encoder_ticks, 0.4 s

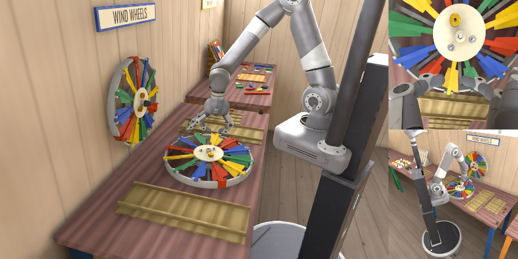R joints 9 24 36 127 -35 39 1, 448 173 920, 2 2 -100, 82 57 3, 34, tips 0 -30 157, 30 124 157, 0 28 160, -30 124 157. Torso joints 769. Base. Camera -291 1059 1520, 63 -63 -46, -70 -71 2
2147,2323,2462,3493,1648,2497,2056,34,0,-30,157,30,124,157,0,28,160,-30,124,157,769,0,0,2048

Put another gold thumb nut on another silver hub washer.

2244,2354,2424,3431,1655,2529,1947,34,0,-30,158,30,125,156,0,27,160,-30,124,157,769,0,0,2048
